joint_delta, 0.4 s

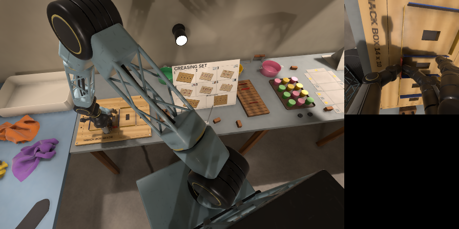R joints -27 48 7 108 -34 27 79, 614 300 47, 9 -13 -99, 95 -28 13, 0, tips 0 -11 175, 30 95 176, 0 9 177, -30 94 176. Torso joints 583. Base. Head -25 56. Camera 4 174 922, 50 -24 -83, -42 -91 0

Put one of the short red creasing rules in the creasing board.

R507496497517496459502500t500511495i500500500m500483492r500500500 B500500500
